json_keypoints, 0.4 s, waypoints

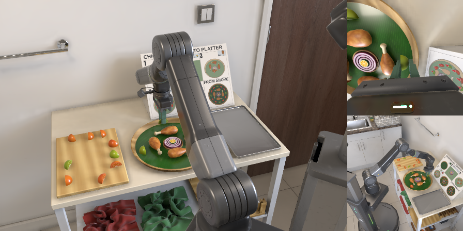R 521 -454 47, 0 0 -100, 76 -65 0, 20. Base. Camera -109 560 866, 41 -72 -56, -87 -49 -1
{"arm": {"points": [520.8, -453.8, 167.2, 505.8, -440.4, 47.2, 536.1, -466.6, 47.2]}, "base": [0.0, 0.0, 0.000]}

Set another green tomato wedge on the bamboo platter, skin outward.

{"arm": {"points": [520.0, -452.6, 141.9, 499.4, -434.9, 21.8, 541.1, -470.9, 22.0]}}
